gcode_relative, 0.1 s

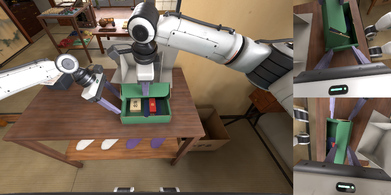R 486 6 933, 22 0 -98, 98 3 22, 41. L 482 133 833, 2 -51 -86, -100 -1 -1, 79. Base. Head 0 50. Camera 146 0 1276, 64 0 -76, 0 -100 0

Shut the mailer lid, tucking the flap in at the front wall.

T1 G91 G1 X-7.6 Y-0.3 Z-10.5 A0.2 B-3.5 C-0.2 S44.2
T2 G91 G1 X0.0 Y0.0 Z0.0 A0.0 B0.0 C0.0 S79.7
